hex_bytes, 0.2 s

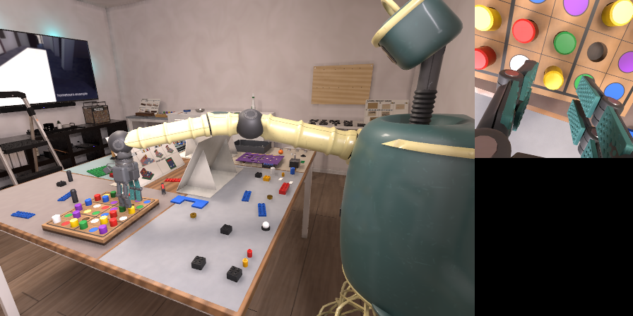R -432 436 862, -1 100 -1, 33 1 94, 47. Base. Camera 520, -1 30 95, 100 3 0

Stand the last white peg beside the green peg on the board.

6E988E6A58088167FF80D800800800
